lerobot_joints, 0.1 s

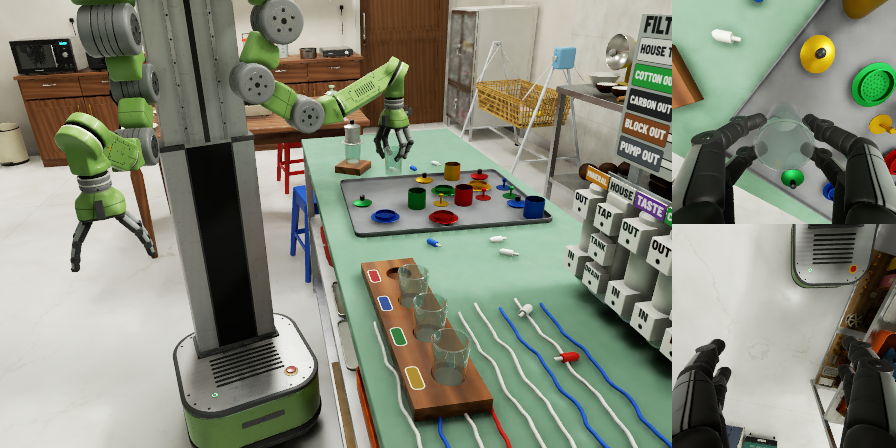R joints 18 -36 60 92 67 -157 -40, 357 -286 102, 0 0 -100, 0 100 0, 126, tips 18 -74 147, 18 74 147, -18 74 147, -18 -74 147. L joints 92 -30 72 70 121 147 -129, 68 551 111, 0 0 -100, 93 37 0, 40, tips 19 28 146, 18 -28 146, -18 -26 146, -18 28 146. Torso joints 741. Base. Camera 1391 -197 579, -84 34 -42, 39 92 -4
{"right_j1.pos": 17.9, "right_j2.pos": -36.1, "right_j3.pos": 59.6, "right_j4.pos": 92.5, "right_j5.pos": 67.4, "right_j6.pos": -156.5, "right_j7.pos": -40.5, "right_grip.pos": 100, "right_thumb_x.pos": 18.4, "right_thumb_y.pos": -73.8, "right_thumb_z.pos": 146.7, "right_index_x.pos": 18.4, "right_index_y.pos": 73.6, "right_index_z.pos": 146.7, "right_middle_x.pos": -18.4, "right_middle_y.pos": 73.6, "right_middle_z.pos": 146.7, "right_ring_x.pos": -18.4, "right_ring_y.pos": -73.6, "right_ring_z.pos": 146.7, "left_j1.pos": 92.1, "left_j2.pos": -29.7, "left_j3.pos": 71.9, "left_j4.pos": 70.0, "left_j5.pos": 121.0, "left_j6.pos": 146.6, "left_j7.pos": -129.1, "left_grip.pos": 32, "left_thumb_x.pos": 18.8, "left_thumb_y.pos": 28.3, "left_thumb_z.pos": 145.9, "left_index_x.pos": 18.4, "left_index_y.pos": -28.0, "left_index_z.pos": 145.7, "left_middle_x.pos": -18.4, "left_middle_y.pos": -26.3, "left_middle_z.pos": 145.5, "left_ring_x.pos": -18.4, "left_ring_y.pos": 27.7, "left_ring_z.pos": 145.6, "t1.pos": 741.5, "forward.pos": 0.0, "left.pos": 0.0, "turn_left.pos": 0.0}

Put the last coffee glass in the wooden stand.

{"right_j1.pos": 17.9, "right_j2.pos": -36.1, "right_j3.pos": 59.6, "right_j4.pos": 92.5, "right_j5.pos": 67.4, "right_j6.pos": -156.5, "right_j7.pos": -40.5, "right_grip.pos": 100, "right_thumb_x.pos": 18.4, "right_thumb_y.pos": -73.8, "right_thumb_z.pos": 146.7, "right_index_x.pos": 18.4, "right_index_y.pos": 73.6, "right_index_z.pos": 146.7, "right_middle_x.pos": -18.4, "right_middle_y.pos": 73.6, "right_middle_z.pos": 146.7, "right_ring_x.pos": -18.4, "right_ring_y.pos": -73.6, "right_ring_z.pos": 146.7, "left_j1.pos": 84.2, "left_j2.pos": -32.3, "left_j3.pos": 77.0, "left_j4.pos": 68.9, "left_j5.pos": 118.2, "left_j6.pos": 150.0, "left_j7.pos": -132.0, "left_grip.pos": 20, "left_thumb_x.pos": 18.5, "left_thumb_y.pos": 16.5, "left_thumb_z.pos": 142.6, "left_index_x.pos": 18.4, "left_index_y.pos": -10.0, "left_index_z.pos": 140.2, "left_middle_x.pos": -18.4, "left_middle_y.pos": -10.7, "left_middle_z.pos": 140.8, "left_ring_x.pos": -18.4, "left_ring_y.pos": 10.2, "left_ring_z.pos": 140.3, "t1.pos": 741.5, "forward.pos": 0.0, "left.pos": 0.0, "turn_left.pos": 0.0}
